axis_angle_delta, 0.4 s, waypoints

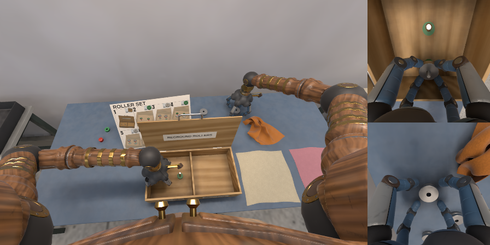R 725 -412 22, 0 0 -100, -71 71 0, 76, tips 0 -47 179, 48 0 179, 0 48 179, -48 0 179. L 307 106 67, 0 0 -100, -71 -71 0, 47, tips 0 34 178, 34 1 180, 0 -33 179, -33 1 179. Base. Camera 105 -6 924, 51 -3 -86, -7 -100 0

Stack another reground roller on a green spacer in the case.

right position: 0.0 0.0 0.0; rotation: -0.84 0.48 0.24 0.4; gripper: 6.6; thumb: 0.0 0.5 0.0; index: -0.6 0.0 0.0; middle: 0.0 -0.5 0.0; ring: 0.5 0.0 0.0
left position: 0.0 0.1 0.0; rotation: 0.32 0.29 0.90 0.3; gripper: 3.4; thumb: 0.0 0.0 0.0; index: 0.0 0.0 0.0; ring: 0.0 0.0 0.0
